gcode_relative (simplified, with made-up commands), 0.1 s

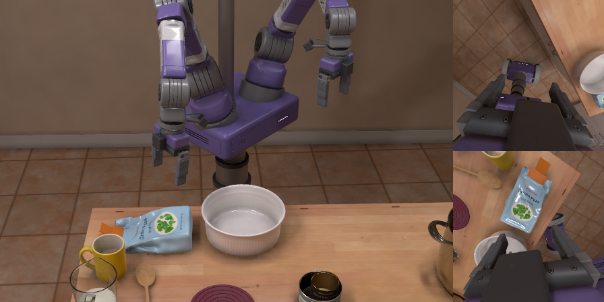R 271 -535 199, -5 -10 -99, -99 13 4, 94. L 428 -41 287, 0 0 -100, 0 -100 0, 94. Camera 1342 -1452 1159, -58 61 -54, 73 69 0

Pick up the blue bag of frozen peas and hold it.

T1 G91 G1 X-1.7 Y-8.0 Z-5.4 A-0.2 B0.3 C-3.8 S94.0
